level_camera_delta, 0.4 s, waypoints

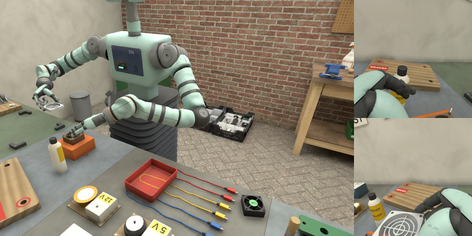R -516 373 817, 71 58 -41, -50 0 -87, 37, tips 13 5 106, 12 72 106, 5 38 52. L -352 413 709, -71 57 40, 49 0 87, 74, tips 13 5 105, 18 -80 107, 3 -84 105. Base. Camera 544, 1 45 89, 100 -3 0

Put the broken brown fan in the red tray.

R455482534500500500485t500518499i501483499m500500500 L486514508500500500499t500500500i500496499 B500500500
